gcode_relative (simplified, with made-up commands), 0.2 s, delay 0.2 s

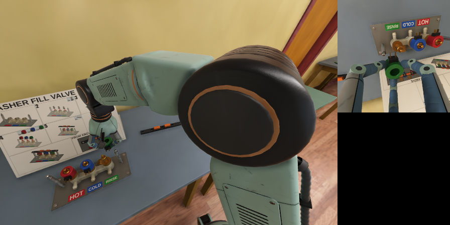R 417 323 1090, 8 20 -98, 51 83 21, 37, tips 0 -26 145, 23 13 146, -24 13 146. Base. Camera 52 182 1516, 70 -25 -67, -33 -94 0

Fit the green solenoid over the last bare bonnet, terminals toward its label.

G91 G1 X-5.6 Y8.2 Z-4.6 A-0.1 B0.2 C2.3 S21.8
